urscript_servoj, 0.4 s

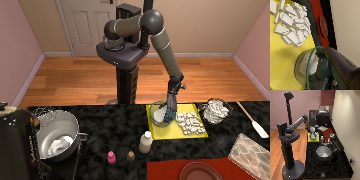R joints -72 62 24 96 85 -58 -83, 195 482 61, 37 -34 -86, 60 80 -5, 84, tips 16 -2 125, 21 96 125, 4 97 125, -13 97 122, -28 97 106. Torso joints 880. Camera 735 571 827, -58 -33 -74, -55 83 6
servoj([-1.2551, 1.0742, 0.4153, 1.6734, 1.4877, -1.0180, -1.4479])
rq_move(32)
set_thumb([0.016, -0.002, 0.125])
set_index([0.021, 0.096, 0.125])
set_middle([0.004, 0.097, 0.125])
set_ring([-0.013, 0.097, 0.122])
set_little([-0.028, 0.097, 0.106])
set_torso([0.880])

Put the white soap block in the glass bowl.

servoj([-1.2433, 1.0133, 0.4384, 1.7028, 1.5244, -1.0311, -1.4843])
rq_move(29)
set_thumb([0.015, -0.003, 0.124])
set_index([0.021, 0.097, 0.125])
set_little([-0.028, 0.098, 0.106])
